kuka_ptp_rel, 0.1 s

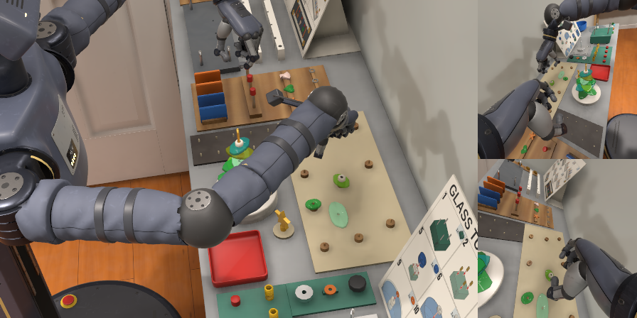R joints 94 20 -89 66 111 -61 -22, 626 4 960, -9 4 -100, 41 91 0, 26, tips 16 18 106, 16 75 107, 6 44 74, -10 40 66, -21 39 60. L joints 89 64 -66 111 110 -72 14, 460 179 1047, -24 -25 -94, -74 67 1, 16, tips 17 -26 107, 18 -68 108, 7 -44 74, -9 -41 66, -21 -39 60. Torso joints 604. Camera 459 -1107 2012, -1 72 -69, 99 -7 -8

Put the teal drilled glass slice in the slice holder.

R: PTP_REL {A1 0.21, A2 -1.00, A3 2.84, A4 -1.10, A5 3.39, A6 -7.56, A7 -8.06}
R: GRIP(25.8)
L: PTP_REL {A1 0.01, A2 -0.09, A3 -0.03, A4 -0.04, A5 -0.05, A6 -0.01, A7 0.04}
L: GRIP(15.6)
